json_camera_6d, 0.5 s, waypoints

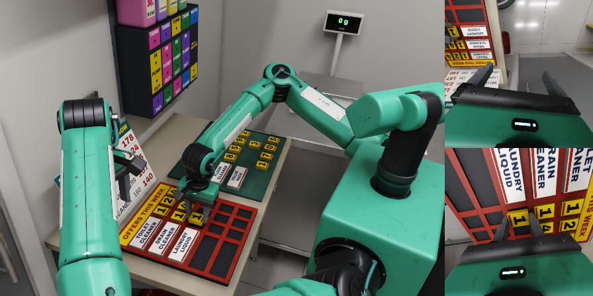R -74 202 1094, -5 83 55, -94 -23 26, 43. L -235 127 722, -5 83 56, -52 45 -72, 110. Camera 1730, 5 -83 -56
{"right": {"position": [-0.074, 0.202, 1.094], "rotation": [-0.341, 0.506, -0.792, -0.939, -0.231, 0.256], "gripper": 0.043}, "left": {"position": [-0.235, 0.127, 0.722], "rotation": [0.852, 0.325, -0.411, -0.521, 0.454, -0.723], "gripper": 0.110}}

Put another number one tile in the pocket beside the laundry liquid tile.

{"right": {"position": [-0.075, 0.216, 1.104], "rotation": [-0.332, 0.509, -0.794, -0.942, -0.226, 0.249], "gripper": 0.033}, "left": {"position": [-0.235, 0.127, 0.722], "rotation": [0.852, 0.325, -0.411, -0.521, 0.454, -0.722], "gripper": 0.110}}
